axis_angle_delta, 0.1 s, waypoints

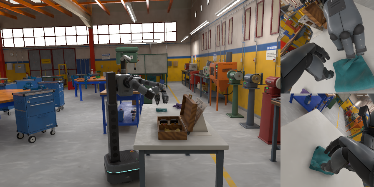R 458 -48 908, 11 -3 -99, 45 89 2, 33, tips 17 22 124, 26 72 124, 6 72 125, -13 40 67. L 564 -38 914, 0 -5 -100, -1 100 -5, 39, tips 17 -19 124, 26 -75 125, 6 -75 125, -13 -40 67. Base. Camera -480 -2454 1429, 28 95 -15, 96 -29 -3

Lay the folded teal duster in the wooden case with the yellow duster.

right position: 0.7 0.3 0.0; rotation: 0.47 0.88 0.06 1.5; gripper: 3.3; thumb: 0.0 0.0 0.0; index: 0.0 0.0 0.0; middle: 0.0 0.0 0.0; ring: 0.0 0.1 0.0
left position: 2.9 4.2 0.9; rotation: 0.00 0.00 1.00 12.1; gripper: 3.9; thumb: 0.0 0.0 0.0; index: 0.0 0.0 0.0; middle: 0.0 0.0 0.0; ring: 0.0 0.1 -0.1
base: 0.0 0.0 0.0
